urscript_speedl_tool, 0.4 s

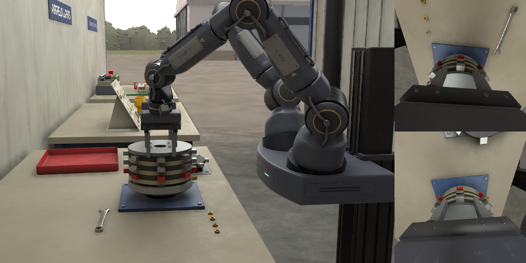R -125 299 1521, 1 99 -11, 99 0 10, 62. L -103 299 1315, -1 99 11, -99 0 -11, 62. Base. Camera 1289, 0 18 98, 100 0 0

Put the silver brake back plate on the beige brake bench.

speedl(in_tool([-0.020, -0.001, 0.002, 0.00, 0.00, 0.00]), a=5) # right
rq_move(111) # right
speedl(in_tool([-0.020, -0.001, 0.003, 0.01, -0.01, -0.01]), a=5) # left
rq_move(113) # left
set_base([0.000, 0.000, 0.000])
